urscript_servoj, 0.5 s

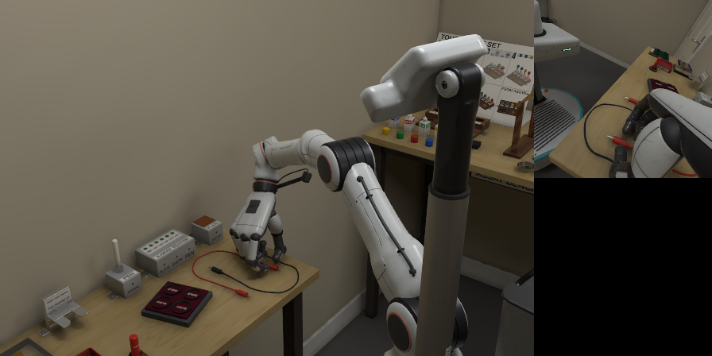R joints 17 51 65 -15 118 -160, 601 -90 5, -26 -6 -96, -24 97 0, 11, tips 24 43 155, 25 90 156, 9 62 105, -14 57 94, -30 56 84. Torso joints 474. Camera -497 836 1006, 68 -57 -46, -66 -75 -3
servoj([0.2932, 0.8912, 1.1294, -0.2673, 2.0597, -2.7859])
rq_move(234)
set_thumb([0.024, 0.043, 0.155])
set_index([0.025, 0.090, 0.156])
set_middle([0.009, 0.062, 0.105])
set_ring([-0.014, 0.057, 0.094])
set_little([-0.030, 0.056, 0.084])
set_torso([0.474])

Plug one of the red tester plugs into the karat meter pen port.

servoj([0.2933, 0.9061, 1.1380, -0.2505, 2.0272, -2.7782])
set_thumb([0.025, 0.043, 0.155])
set_ring([-0.014, 0.057, 0.093])
